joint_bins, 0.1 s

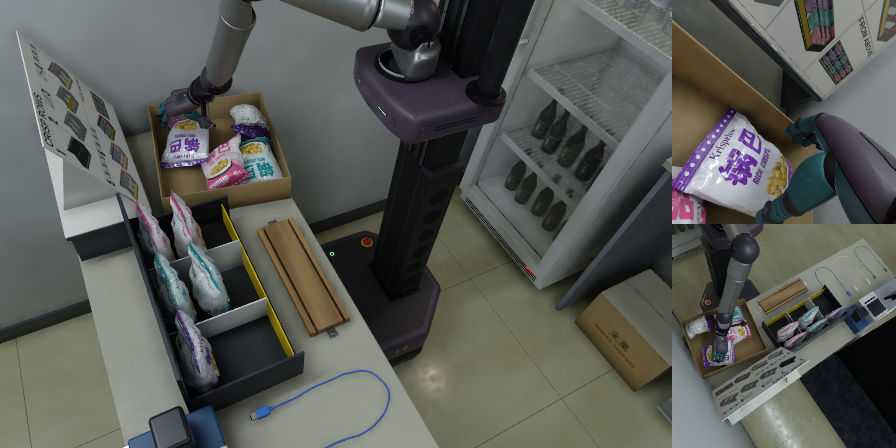R joints 14 72 -21 92 5 -18 -4, 522 -319 927, -15 -32 -94, 92 -39 -1, 96, tips 15 -9 124, 21 103 125, 4 103 125, -13 103 121, -28 101 104. Torso joints 918. Base. Camera 683 838 1896, -32 -55 -77, -90 42 8

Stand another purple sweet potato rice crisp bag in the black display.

131 128 128 128 126 127 128 255 128 122 124 128 135 123 128 136 124 128 135 124 128 134 123 128 128 128 128
